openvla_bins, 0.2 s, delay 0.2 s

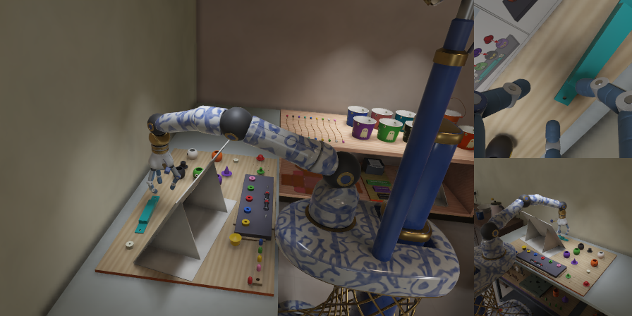R -282 104 1243, -5 88 47, -100 -8 3, 57, tips 0 -36 147, 32 18 147, -32 18 146. Base. Camera 787, 6 -88 -47

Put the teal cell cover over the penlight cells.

114 141 114 128 128 128 101 128 128 128 128 128 128 128 128 128 128 128 128
